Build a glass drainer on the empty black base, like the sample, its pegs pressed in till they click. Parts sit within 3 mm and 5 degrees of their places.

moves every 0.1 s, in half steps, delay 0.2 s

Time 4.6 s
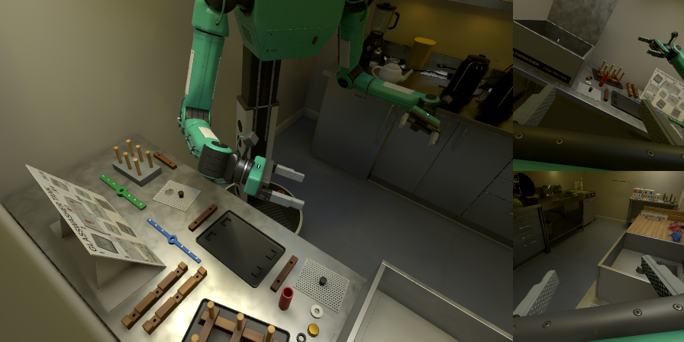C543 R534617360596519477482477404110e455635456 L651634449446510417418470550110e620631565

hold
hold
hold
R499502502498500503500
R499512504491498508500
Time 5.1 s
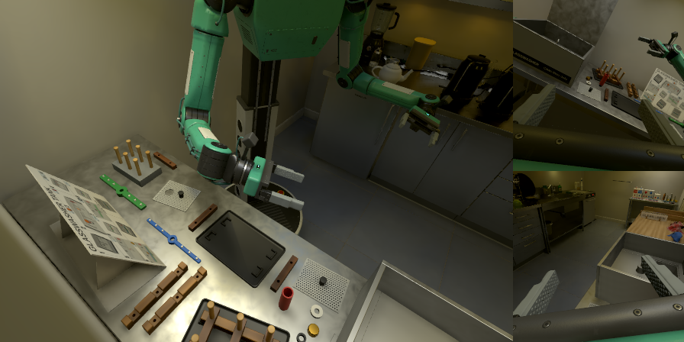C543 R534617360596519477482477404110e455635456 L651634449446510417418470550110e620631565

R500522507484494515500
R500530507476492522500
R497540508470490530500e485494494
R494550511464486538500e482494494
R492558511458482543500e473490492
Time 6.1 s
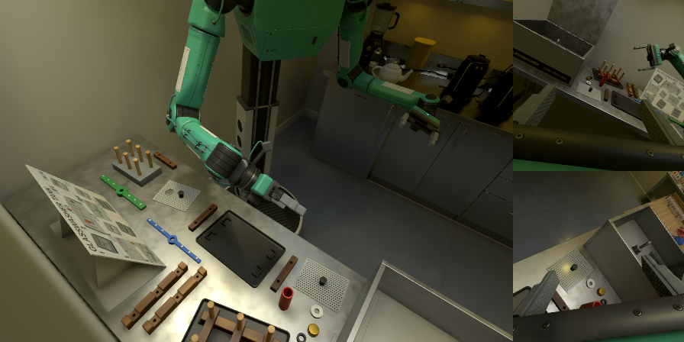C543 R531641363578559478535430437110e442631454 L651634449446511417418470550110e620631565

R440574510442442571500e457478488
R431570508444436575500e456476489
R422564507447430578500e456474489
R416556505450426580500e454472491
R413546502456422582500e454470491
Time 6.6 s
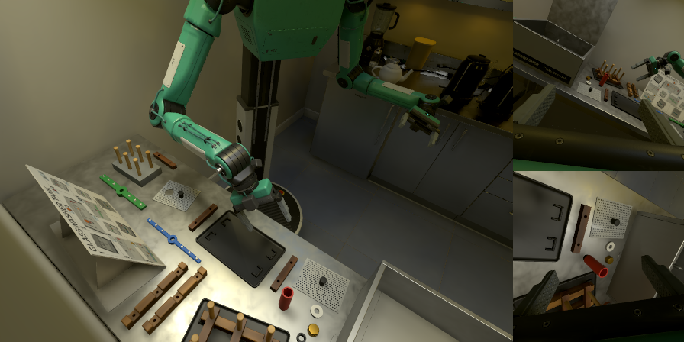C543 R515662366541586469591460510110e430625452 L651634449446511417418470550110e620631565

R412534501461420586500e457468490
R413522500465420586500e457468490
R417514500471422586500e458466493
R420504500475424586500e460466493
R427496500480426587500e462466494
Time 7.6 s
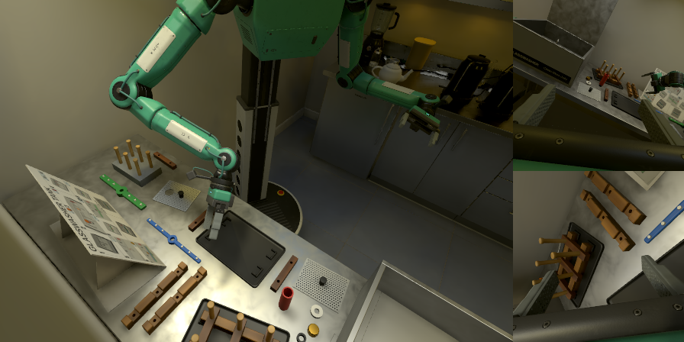C543 R472671366478562425447557563110e407606448 L651634449446511417418470550110e620631565

R472480511492458561500e477474498
R476482512494464555500e481476498
R482484511494470548500e486480499
R487486510494476538500
R491490508496482529500
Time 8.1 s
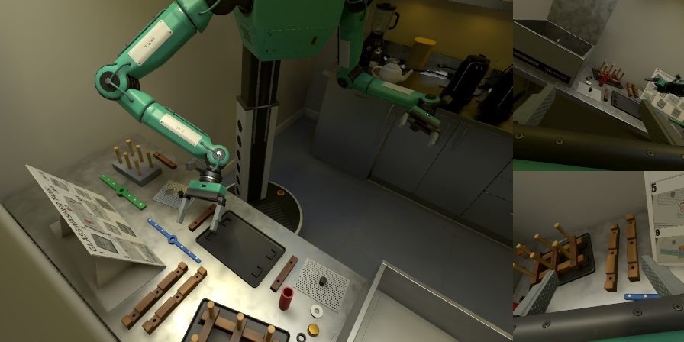C543 R465666369479545413408520533110e401598448 L651634449446511417418470550110e620631565

R494492505497488520500
R495494504498494513500
hold
hold
hold
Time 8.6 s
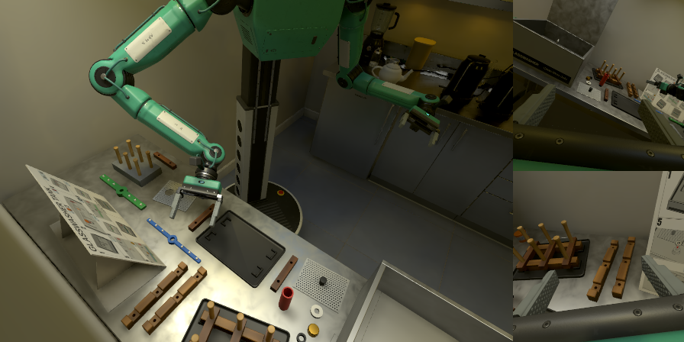C543 R463664370481538409402500520110e399596448 L651634449446511417418470550110e620631565

hold
R500498503
R500496503
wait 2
R492510484506504499460
R483522462512510497460
R475532444519516494460
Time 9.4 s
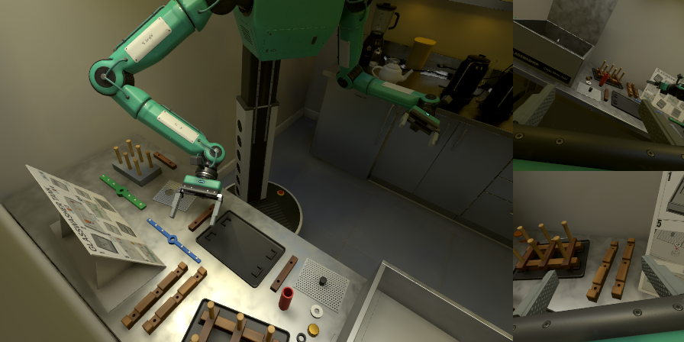C543 R462665369480539410402500522110e399596447 L651634449446511417418470550110e620631565

R470540433525518494460
R470542430524518491470
R469542432524520491500
R469540432524520491500
R470540430524520488500
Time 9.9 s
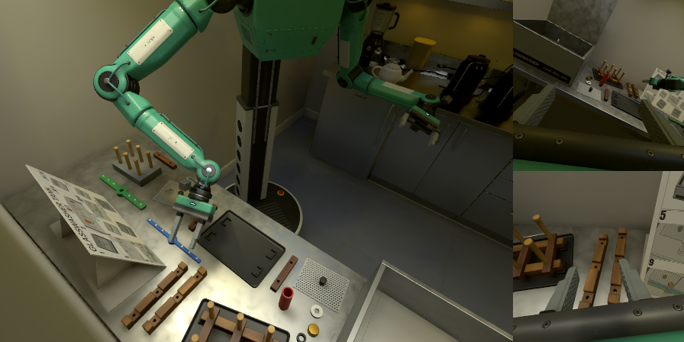C543 R455675352470556423407500536040e406600440 L651634449446511417418470550110e620631565

R470540430522520487500
R472538431522520487500
R475538434521520488500
R475534436520518487500
R482526451516514489500
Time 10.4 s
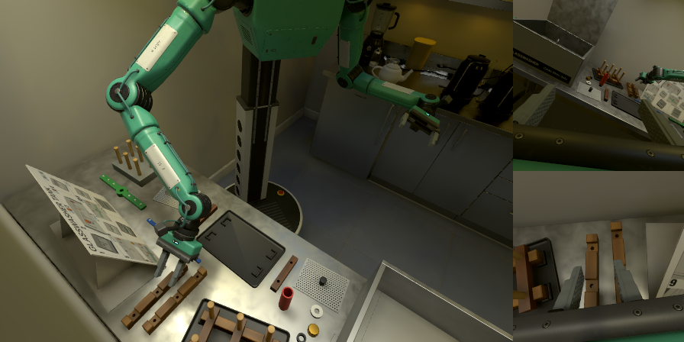C543 R447687332464575444416500554040e420604428 L651634449446511417418470550110e620631565

R487516468510510493500
R494508485
hold
R500498503500500500500
hold
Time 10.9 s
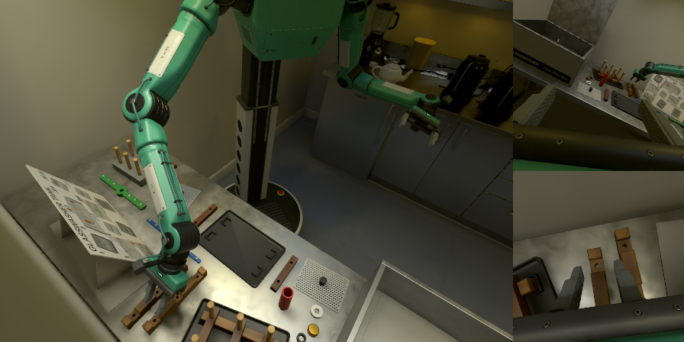C543 R443693321465583456422500562040e429605422 L651634449446511417418470550110e620631565

R502500501500500500506
R506520505
R512540507
R514550508500498500500
R511550506
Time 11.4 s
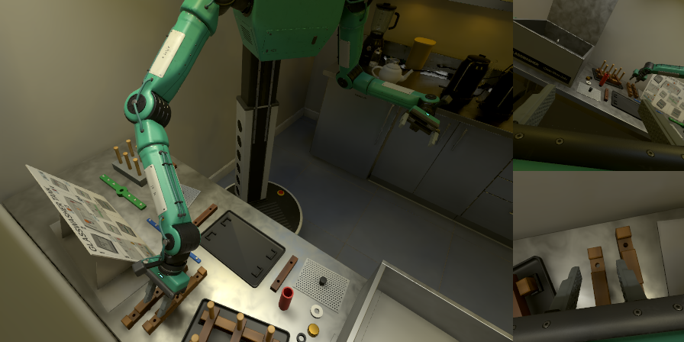C543 R444698322465583457422500562046e433607422 L651634449446511417418470550110e620631565

R506546505
R502536504
R500518503
hold
hold
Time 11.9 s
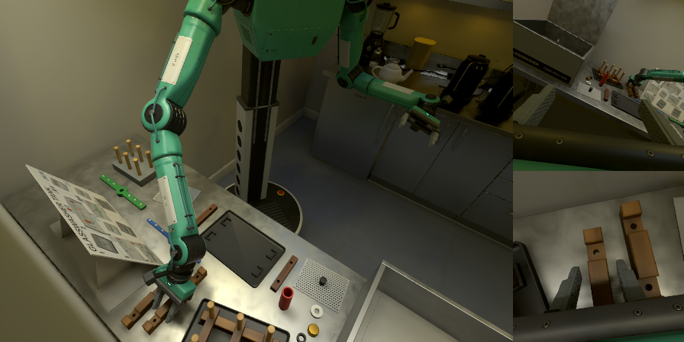C543 R446709323466583456421500561046e442611420 L651634449446511417418470550110e620631565

hold
hold
hold
Re505508506
hold
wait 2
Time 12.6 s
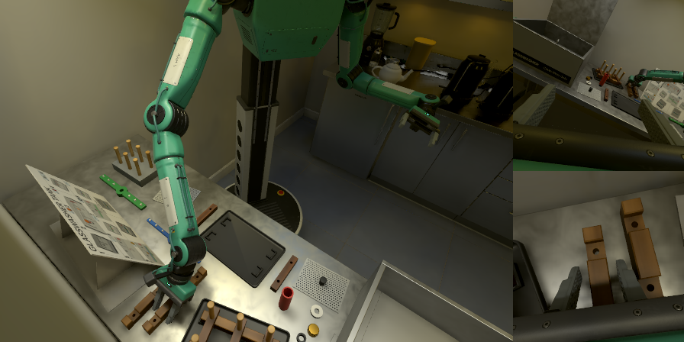C543 R446709323466583456421500562046e443612421 L651634449446511417418470550110e620631565

R499498502500500500460
R499498502500500500460
R500498503500500500466
R500498503
hold
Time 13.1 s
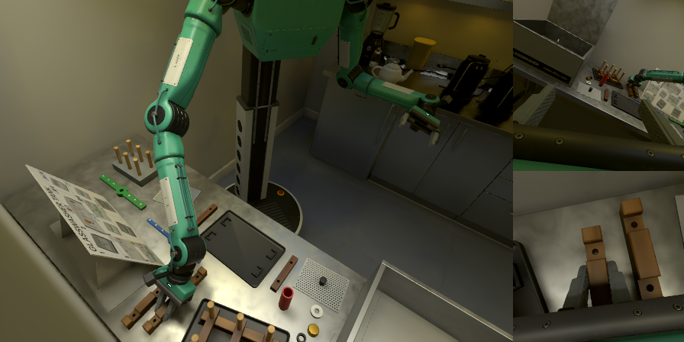C543 R446709323465583456421500561024e443612421 L651634449446511417418470550110e620631565

R499478502
R500448503
R507436508500494497500
R520440517500484497500
R529454524500476500500
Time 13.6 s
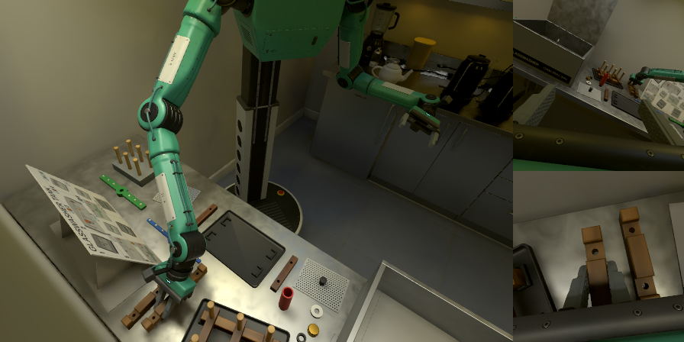C543 R447700323467583455420500560024e434610423 L651634449446511417418470550110e620631565

R538470526500468500500
R548484533500464500500
R556488539500464500500
R559492542500464500500
R558494543500462500500
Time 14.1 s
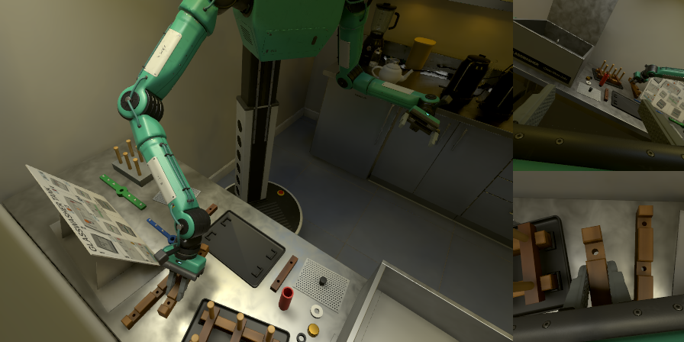C543 R460693332483583447405500530024e422606429 L651634449446511417418470550110e620631565

R558498543501462498500
R554498541501464498500
R554498541500464500500
R554498541500464500500e491498508
R554498541500462500500
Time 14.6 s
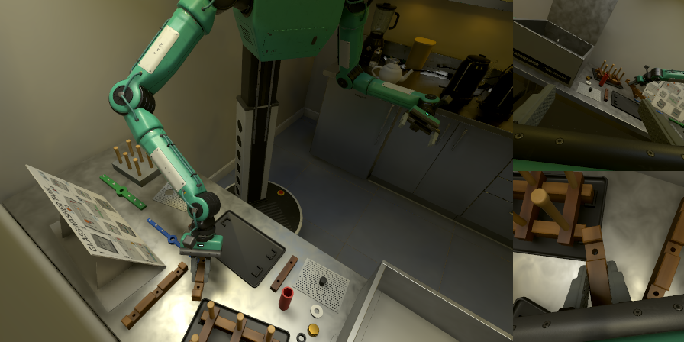C543 R474693342500583444400500499024e416603431 L651634449446511417418470550110e620631565

R554496541500462500500
R555496544500464500500
R558498546501464498500
R556502545501462498500
R553506542500464500500
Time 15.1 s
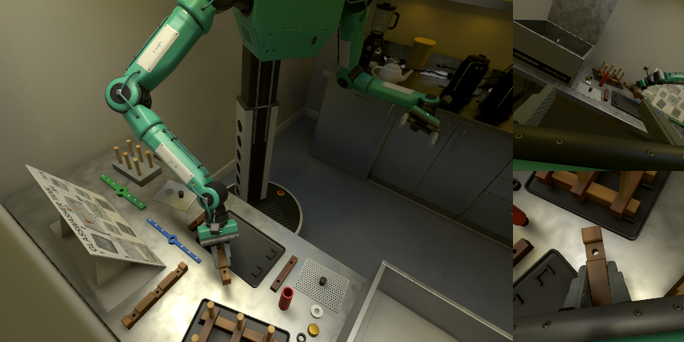C543 R490693354520583448407500464024e415602432 L651634449446511417418470550110e620631565

R546512539500464500500
R539516534500462500500
R530522527500462500500
R523528520501464498500
R515526514501472498500
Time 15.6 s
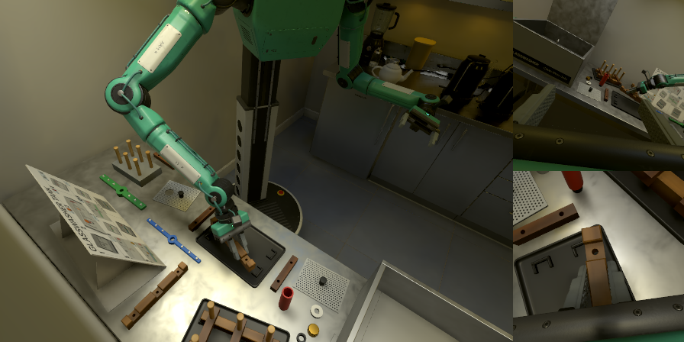C543 R502697363537583458426499433024e417600427 L651634449446511417418470550110e620631565

R507518508500480500500
R501510506500488500500
hold
hold
hold
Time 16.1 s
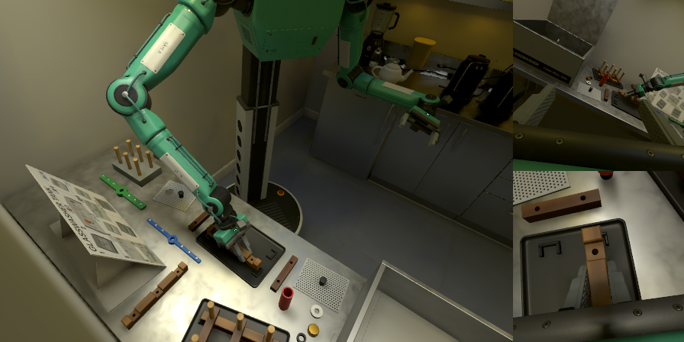C543 R504702365544583465438500422024e419597422 L651634449446511417418470550110e620631565

R501498498497500498500e505500496
R504500495495500494500e504504501
R504502498495502494500e504506501
R502506501
R499510502498500499500
R498510503
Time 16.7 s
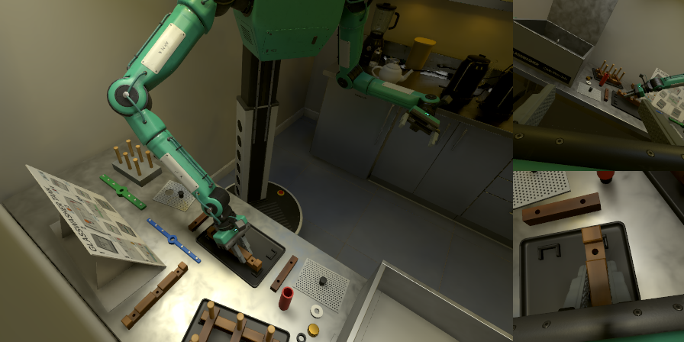C543 R505703364547580462437500422024e420598422 L651634449446511417418470550110e620631565

R496508505
R496506505
R498506503503502502500
R499508502505500506500
R500512500505500506500
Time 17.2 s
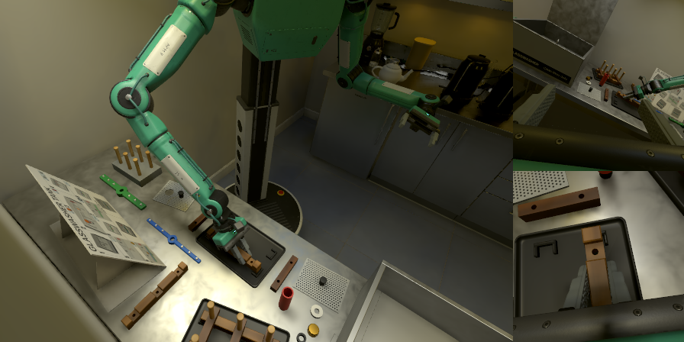C543 R504706365546580463437500422024e421599422 L651634449446511417418470550110e620631565

R500510500504500505500
R500504503
R500502503
hold
hold
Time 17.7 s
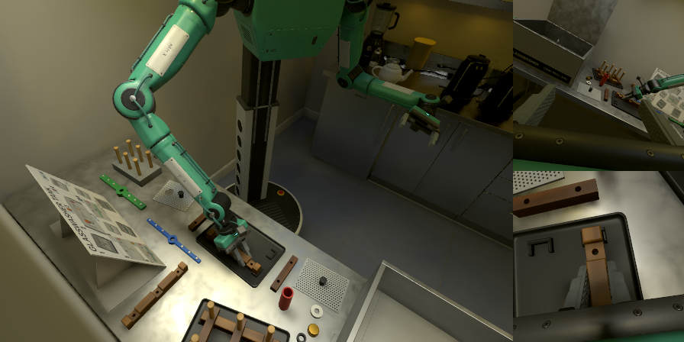C543 R504708364544583465437500422024e424598419 L651634449446511417418470550110e620631565

R500502503500500500510
hold
hold
hold
R499494502
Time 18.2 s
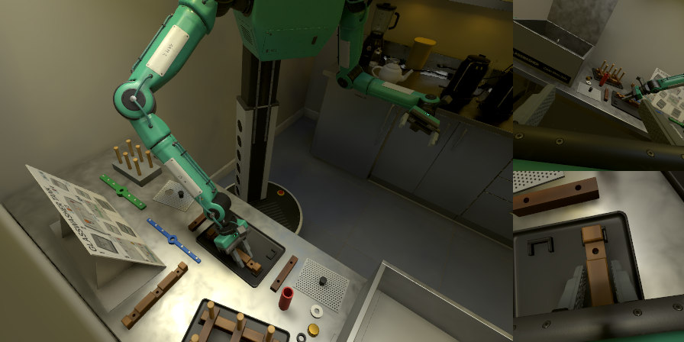C543 R504708365543583465437500422034e424598420 L651634449446511417418470550110e620631565

R499482502
R499466502
R499452502
R499446502500502500500
R491460498500512500500
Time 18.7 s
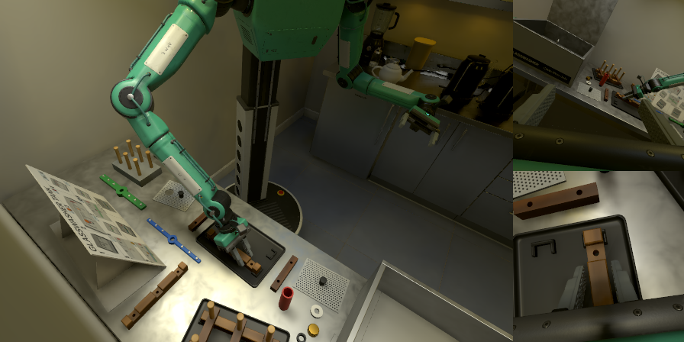C543 R504703365543583465437500422034e421595419 L651634449446511417418470550110e620631565

R479476492500526500500
R468486489500532500500
R459490482500534500500
R450492477500536500500
R441494476500536500500e484512528
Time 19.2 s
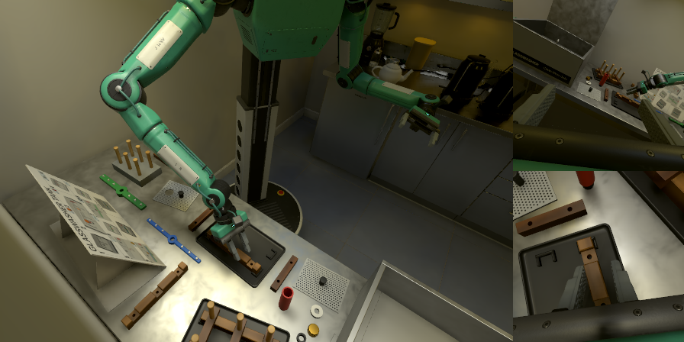C543 R498695361534583456421500438034e415595425 L651634449446511417418470550110e620631565

R435496474500534500500
R432496474499536502500
R438496476499536502500
R444498478498534499500
R447498480498534499500
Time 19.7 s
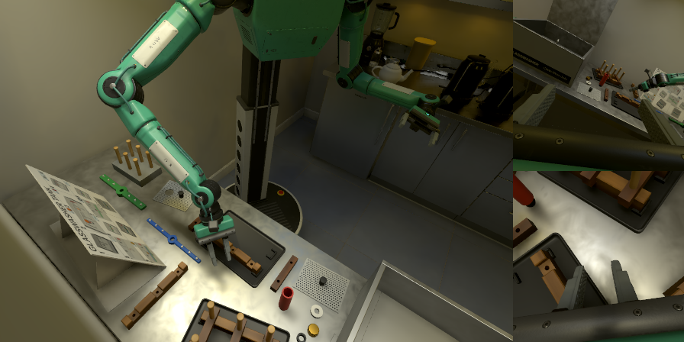C543 R482694355519583448406500466034e411597431 L651634449446511417418470550110e620631565

R449498482500536500500
R449498482499536502500
R449498482499534502500
R448498483500534500500
R450498483500536500500
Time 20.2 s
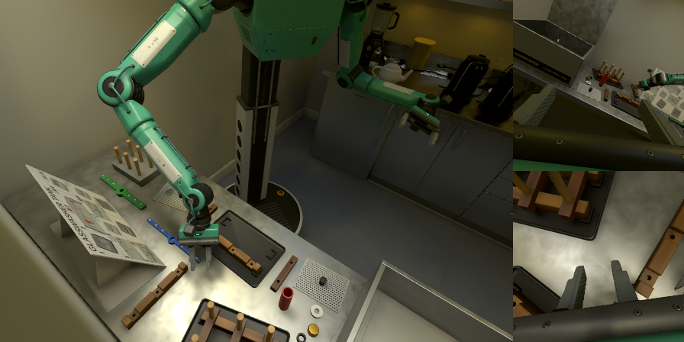C543 R466694348499583444400500502034e410599433 L651634449446511417418470550110e620631565

R450498483500536500500
R450496483500534500500
R448496483500534500500
R449498484499536502500
R449498484499536502500
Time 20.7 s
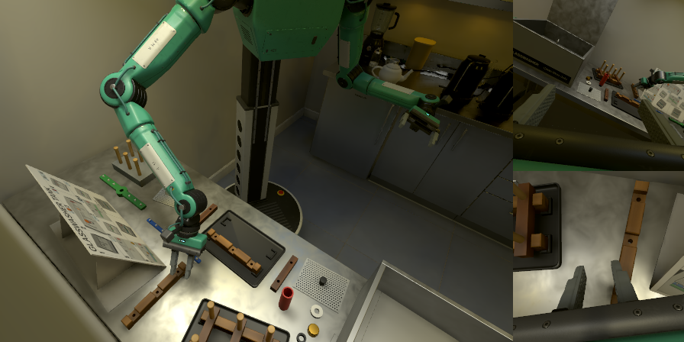C543 R453694343483583447405501532034e412600433 L651634449446511417418470550110e620631565

R454496485500532500500
R466496489502524501500
R476498495502516501500
R488498499500508500500
hold
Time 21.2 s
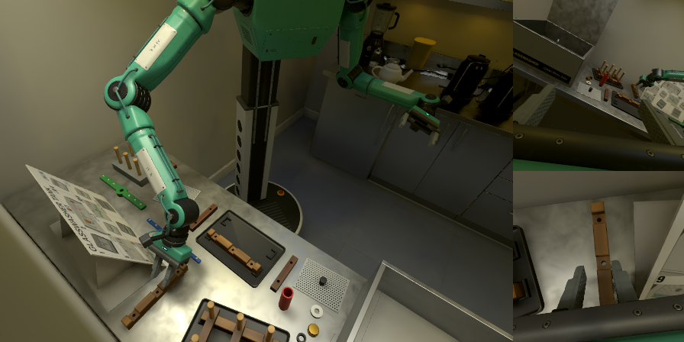C543 R441694339468583455419500558034e415602431 L651634449446511417418470550110e620631565

hold
R499498502
R499500502500500500506
R500516500
R500536500
R502546501
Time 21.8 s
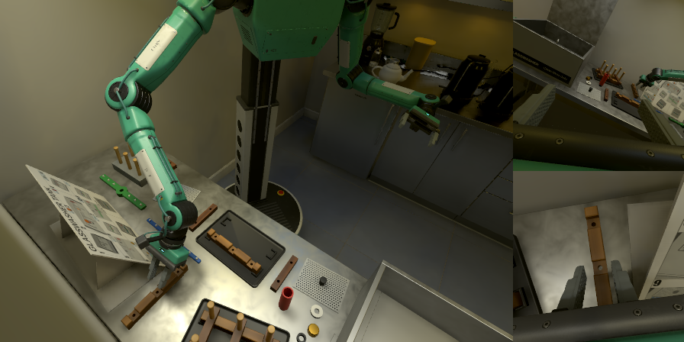C543 R440694339467583455419500559040e416603431 L651634449446511417418470550110e620631565

R502548501
R502544501
R500534503
R499516502
hold
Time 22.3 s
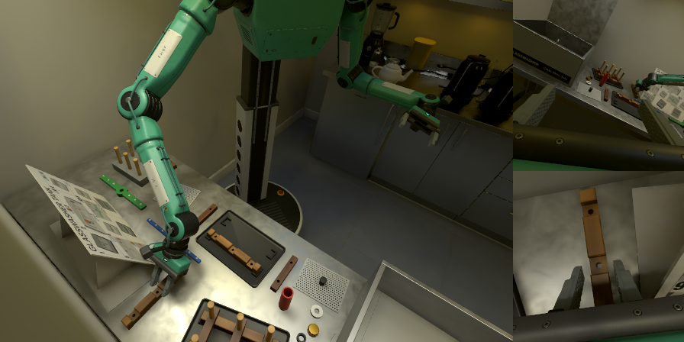C543 R440707339467583456419500559040e424609431 L651634449446511417418470550110e620631565

hold
hold
R499498504499502502460
hold
R502498501498500499500
R500498500
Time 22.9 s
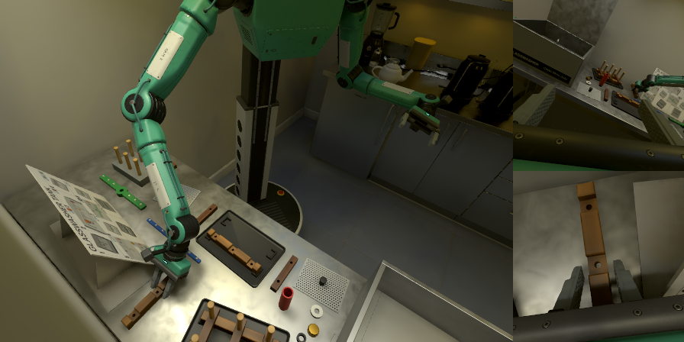C543 R440709339466583455420499560024e424609431 L651634449446511417418470550110e620631565

R499482502
R499454502
R505438506500496500500
R518438516500488500500
R531448526500478500500
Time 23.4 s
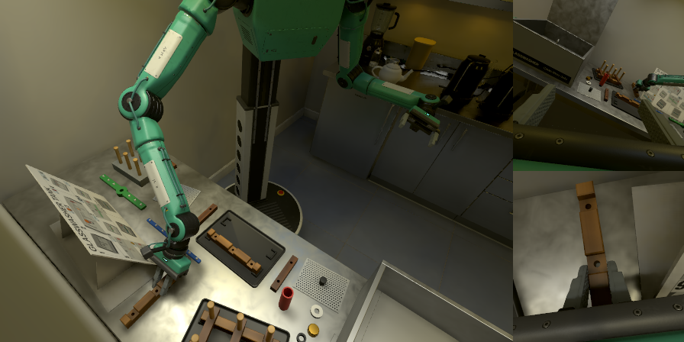C543 R440702339467583455419500559024e419605432 L651634449446511417418470550110e620631565

R542466534500470500500
R552480541500466500500
R562488547500464500500
R565494554500464500500
R564496551500464500500
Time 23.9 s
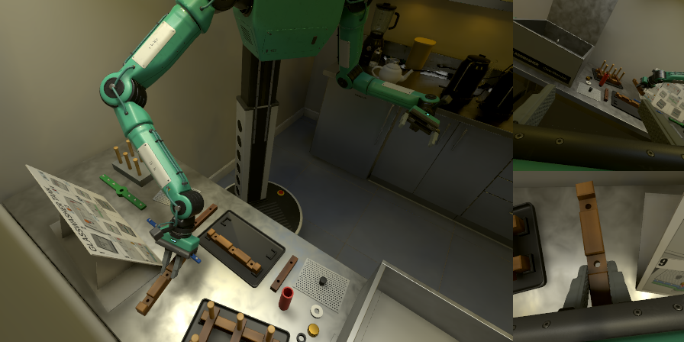C543 R451693347479583448407500537024e409599435 L651634449446511417418470550110e620631565

R561498548500464500500
R557498548500464500500
R558498549501462498500
R560498547501464498500
R558498549500464500500
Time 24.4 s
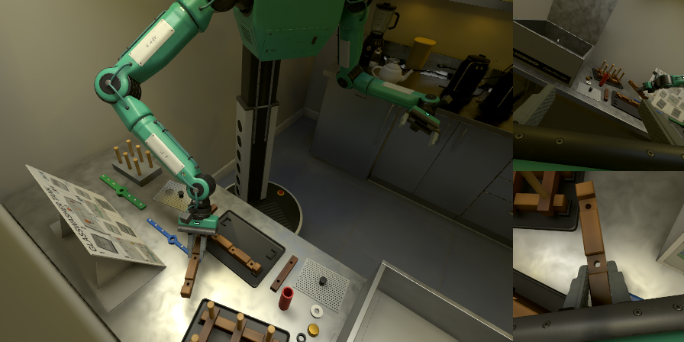C543 R469692361498583444400500503024e406597437 L651634449446511417418470550110e620631565

R558498549500464500500
R558496549500464500500
R558496549500464500500
R559500552498464499500
R562504554500464500500
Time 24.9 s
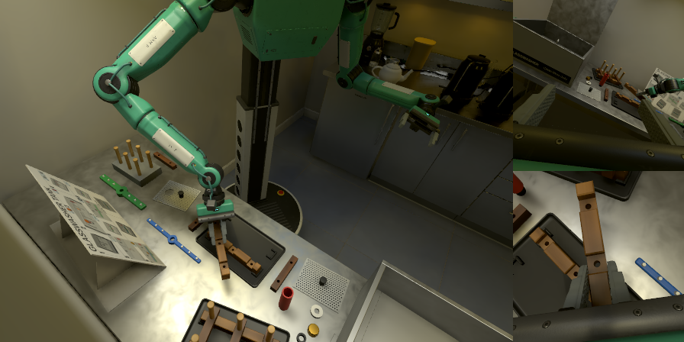C543 R485692374517583448405499468024e406597437 L651634449446511417418470550110e620631565

R559508552500464500500
R551514546501464498500
R540522537501464498500
R528530526500464500500
R517530518500470500500
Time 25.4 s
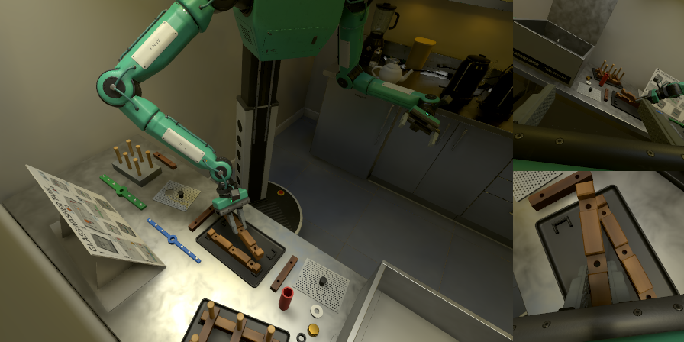C543 R501695387535583457422500437024e409598434 L651634449446511417418470550110e620631565

R509524512500478500500
R504514505500486500500
R500504503
hold
hold
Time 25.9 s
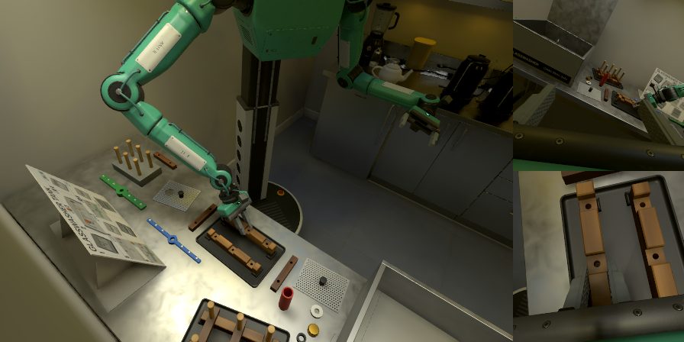C543 R504702390543583465437500422024e412598431 L651634449446511417418470550110e620631565

hold
R499502502496500495500
R499506502493500492500
R499508502495500494500
R499510502496500495500
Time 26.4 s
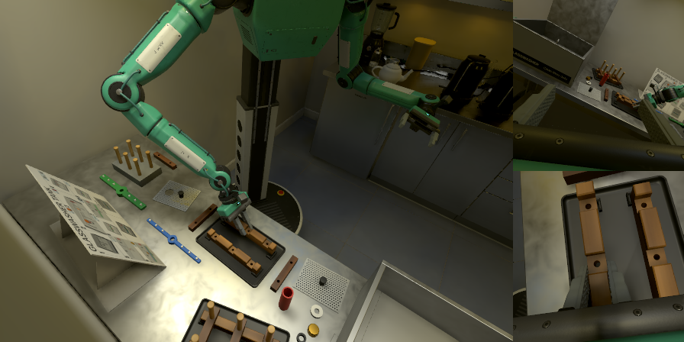C543 R504703390546581463438500422024e411600433 L651634449446511417418470550110e620631565

R499510502
R498510503
R498508503
R496504505
R498504503502500504500e505502496
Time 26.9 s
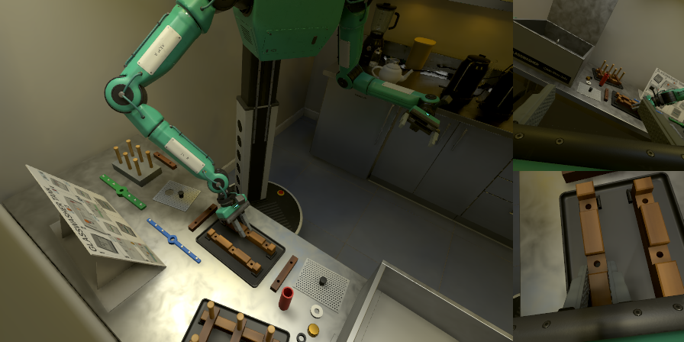C543 R504706390547580462438500422024e412602436 L651634449446511417418470550110e620631565

R498506503505500506500
R499508502505500506500
R499508502504500505500
hold
R499504502
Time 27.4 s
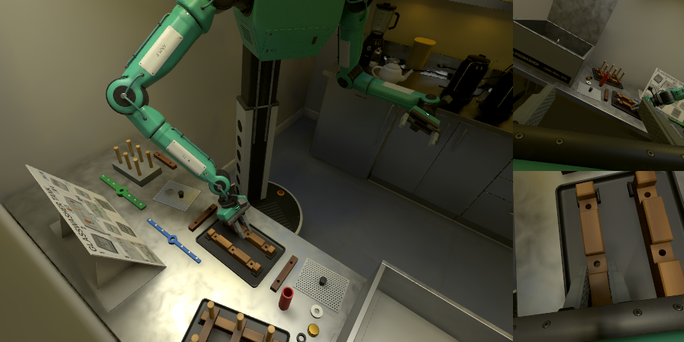C543 R504708390544583465438500422024e414602433 L651634449446511417418470550110e620631565

hold
hold
R499504502502500501520
hold
hold
hold
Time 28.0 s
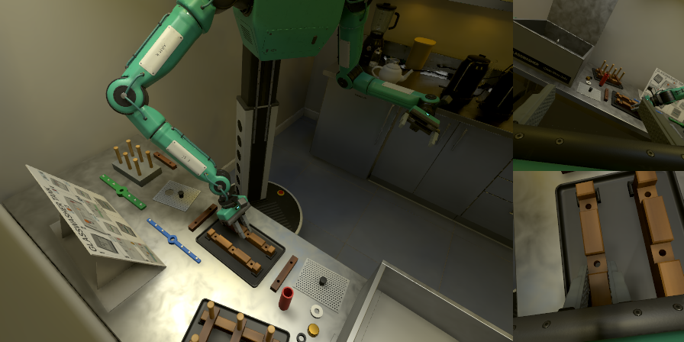C543 R504708391543583466438500422040e414602433 L651634449446511417418470550110e620631565

R499488502
R499474502
R499458502
R500448503
R502452497500508500500
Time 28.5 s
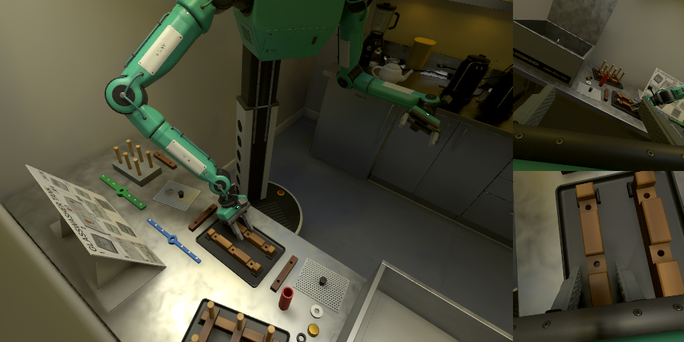C543 R504703390543584466438500422044e412599432 L651634449446511417418470550110e620631565

R506470492500520500500
R510484487498530499500
R514488481498534499500
R518492476500534500500
R522494471500536500500
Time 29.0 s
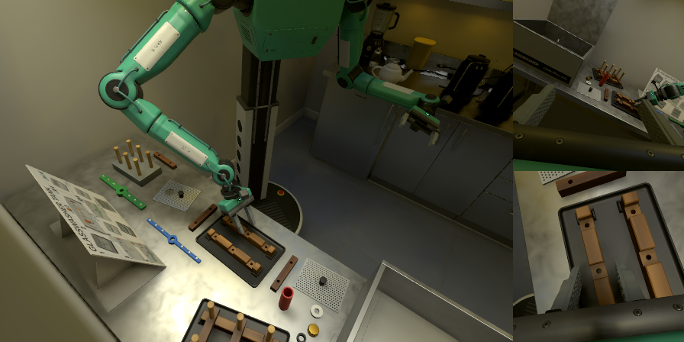C543 R505696388537583459425500434044e412600434 L651634449446511417418470550110e620631565

R527496468500536500500
R532496461499536502500
R534496458499536502500e557546500
R534496461500534500500
R531498466500534500500
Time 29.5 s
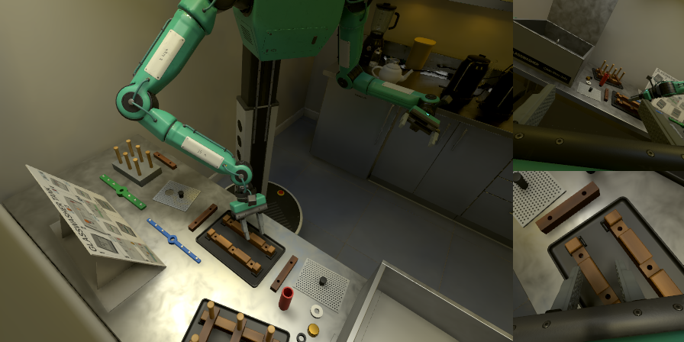C543 R513695378521583449407500462044e424612434 L651634449446511417418470550110e620631565

R526498469498536499500
R524498471498536499500
R524496471500536500500
R523496472500534500500
R522498474499534502500
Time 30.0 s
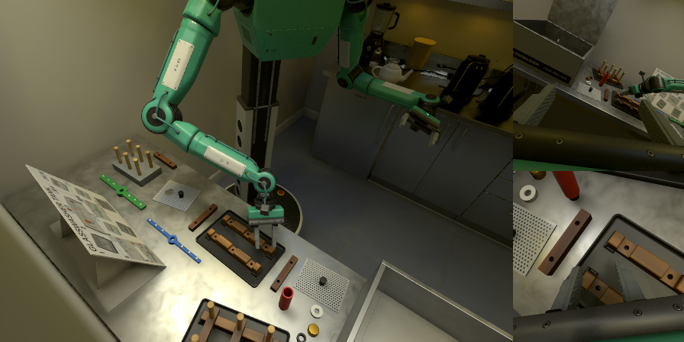C543 R521695368503583445400501496044e441620433 L651634449446511417418470550110e620631565

R522498474499536502500
R523496472500536500500
R524498475500534500500
R524498475500534500500
R521498476500534500500
